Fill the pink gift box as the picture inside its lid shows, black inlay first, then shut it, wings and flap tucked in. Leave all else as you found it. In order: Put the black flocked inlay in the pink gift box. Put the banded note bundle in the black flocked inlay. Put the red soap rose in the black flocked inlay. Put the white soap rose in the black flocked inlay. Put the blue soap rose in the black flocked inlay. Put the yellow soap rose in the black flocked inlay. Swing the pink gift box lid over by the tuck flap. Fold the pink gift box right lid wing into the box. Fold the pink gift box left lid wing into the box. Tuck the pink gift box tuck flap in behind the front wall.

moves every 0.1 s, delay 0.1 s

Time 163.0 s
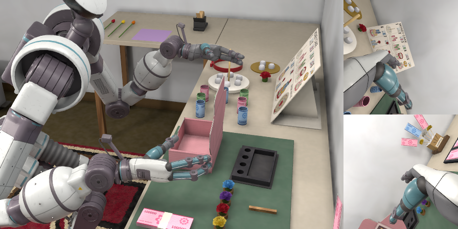C530 R513674504581491558558498419119t521486652i530630654m506630655e352732504 L555664649547490412414472457119t521513652i530370654m506370654e436749714

hold
R500498500 L500498500
R500494500e503499504 L500493500e501498492
R500488500e504497507 L500488500e500493487
R500483500e505492507 L499483500e500488487
R500480500e505490506 L499479500500500500500e501484488
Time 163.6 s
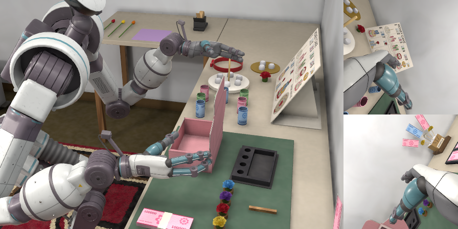C530 R513669504581490558558498419119t521486652i530630654m506630655e354731506 L555658649547490412414472457119t521513652i530370654m506370654e436746710

R500475500e507489505 L500474500e505482489
R500474500e508488504 L500474500e506481491
R500476500500500499500e507488504 L500476500e504481493
R500478500e505487504 L500478500e502481494
R500479500e505486503 L500478500e501481494
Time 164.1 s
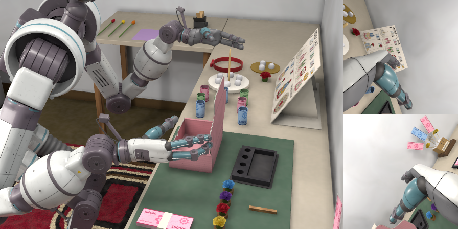C530 R513657504581490558558498419119t521486652i530630654m506630655e357725508 L555646649547490412414472457119t521513652i530370654m506370654e439738706

R500479500e505486503 L500478500500500499500e501481494
R500480500e504486503 L501480500e500482495
R500480500e504486503 L501480500e501482495
R500480500e504485503 L500481500e500481495
R500480500e504485503 L500480500e500481495
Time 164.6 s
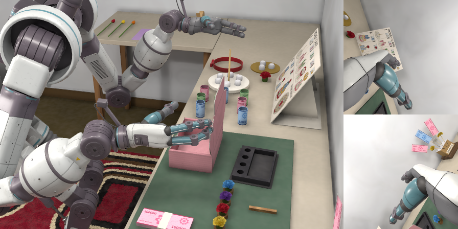C530 R513645504581490558558498419119t521486652i530630654m506630655e360718509 L555634648547490412414473457119t521513652i530370654m506370654e439727703

R499479500e504485503 L500479500e500481495
R500479500e504485504 L500479500e500480495
R500480500e503484504 L500480500e498480494
R500480500e503483504 L500480500e498480494
R500479500e504484504 L499480500e498479494
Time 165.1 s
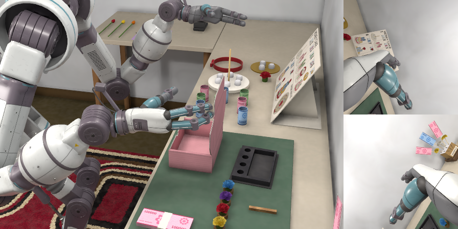C530 R513634504581490558558498419119t521486652i530630654m506630655e362709511 L555623649547490412414473457119t521513652i530370654m506370654e439716700

R500479500e504484505 L500479500e498479494
R500481500e503484506 L500482500e496479493
R500486500e500483507 L500486500e492480492
R500492500500500501500e498485508 L500492500500500501500e490484492
Re499492506 L500498500e493491493
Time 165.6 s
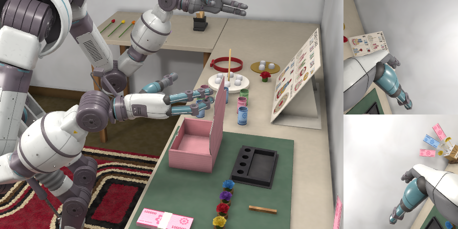C530 R513624504581490558558498419119t521486652i530630654m506630655e364700514 L555613649547490412414473457119t521513652i530370654m506370654e437705697

R500501500500500501500 L501502500
L501501500
hold
hold
hold
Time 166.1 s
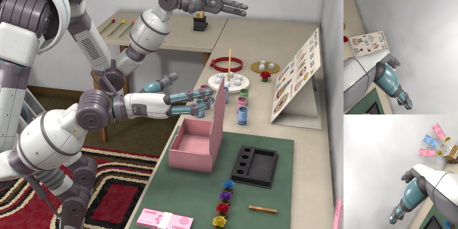C530 R514625504581491558558499419119t521486652i530630654m506630655e363698516 L555614649547490412414472457119t521513652i530370654m506370654e435703695

B502498494
B508493480
B516486462
B523480448
B526477440
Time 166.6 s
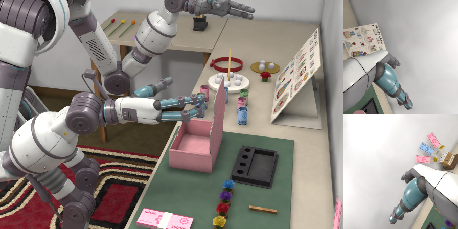C530 R508624491585491552552498414119t521486652i530630654m506630655e361698514 L561613632540490409411472464119t521514652i530370654m506370654e443703689

R502501497 B525478440
B522481448
B516486461
B508492479
hold
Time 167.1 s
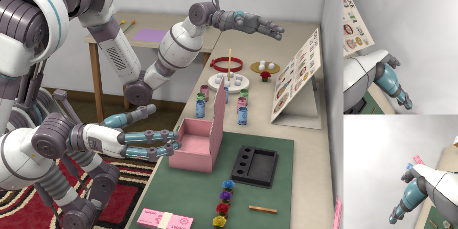C530 R495625457593491535535499406119t521486652i530630654m506630655e353698509 L573614585522490403406472481119t521514652i530370654m506370654e468703664

hold
hold
L500500500
hold
hold
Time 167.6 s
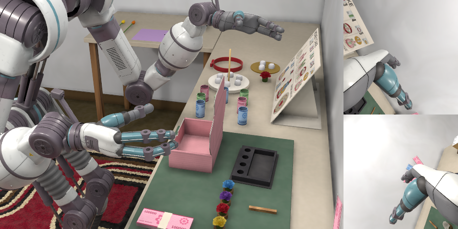C530 R494625458593491535535499406119t521486652i530630654m506630655e352698509 L572614586522490403406472481119t521514652i530370654m506370654e469703663

hold
hold
hold
hold
Ri499500500m500498500
Ri497500500m500476498
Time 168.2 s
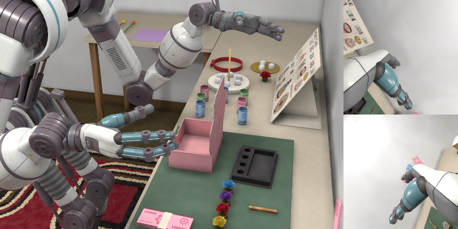C530 R494625458593491535535499406119t521486652i530630654m506630655e352698509 L572614586522490403406472481119t521514652i530370654m506370654e469703662

Ri494500500m500446482
Ri493500499m502435454
Rm503454449
Rm502481465
hold
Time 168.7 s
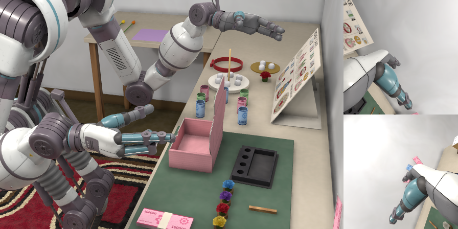C530 R494624458593491535535499406086t521486652i522626654m508559611e352698509 L572614586522490403406472481119t521514652i530370654m506370654e469703662

Rm500498492
Ri500499500m500500494
R502502502498498502500t500503501i500496501 L498505503502501499500
R506504505494495505500t500507501i500494500 L496511507505502498500
R509506508491493508500t500510501i499494499 L493518512508503497500
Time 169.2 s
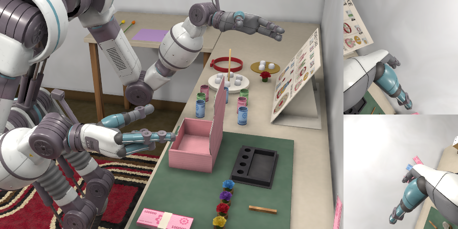C530 R495625458593492536536498407080t521487652i522620656m508554593e352697507 L572615586521491403405473482119t521514652i530370654m506370654e469703664

R511508510489492510500t500510501i500493499 L491523515511505496500
R512509511488490511500t500510500i500492499 L490526517513506496500
R513509512487490512500t500510500i500491500 L491527517513505496500
R513509511487490511500t500510500i500490500 L491526516512505495500
R513510511487490510500t500510500i500490500 L491525516513506495500
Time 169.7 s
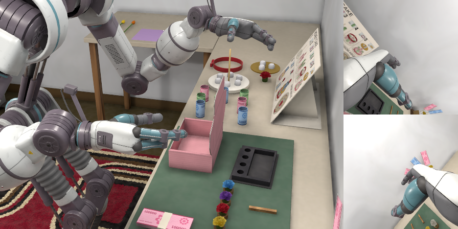C530 R501631465584520550553487417055t522505653i522607655m508555593e343678480 L567629595513512402402485485119t521514652i530370654m506370654e460699689

R514510512487489510500t500510500i500490500 L491525516513506496500
R514510513487488509500t500510500i500489500 L490525517513505496500
R514511513487487508500t500510500i501489500 L490524518513505495500
R514511512487487507500t500510500i501489500 L489523518513506495500
R515511513488487506500t500510500i501489500 L488524517513506496500
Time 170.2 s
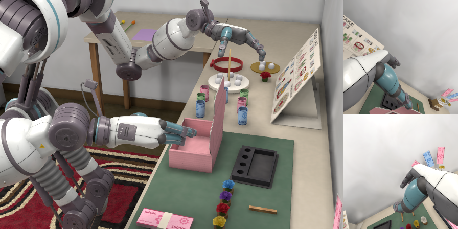C530 R508638472566547559573479435031t522520654i522590655m508554593e345656457 L561644604506535407400497493119t521514652i530370654m506370654e453691709

R515511513488487506500t500510500i501490500 L488525517512505496500
R515511514487486505500t500510500i501495500 L488524517512505496500
R515511514488486504500t500511500i500496500 L488523517513506496500
R511508510492489503500t500504499i500494499 L491517512510505497500
R504503504496495502500t501514496i502483495m500500497 L496508506
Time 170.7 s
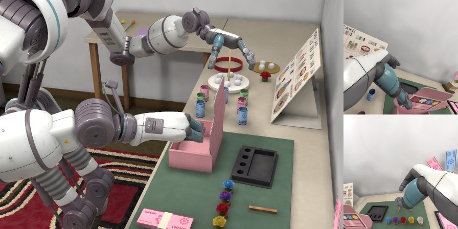C530 R515645479545566560589475461010t522536654i524578655m508554593e355636440 L554658614500556417400505503119t521514652i530370654m506370654e446682724

Rt500502500i500501500m500500501 L499501501
Rt500505499i500498499m500499500
R500500500t499495502i498509503m500500501
R505503504498496500500t499497501m500500501 L497506504504501499500
R511507510493489501500i499505501m500500501 L492516510509503497500
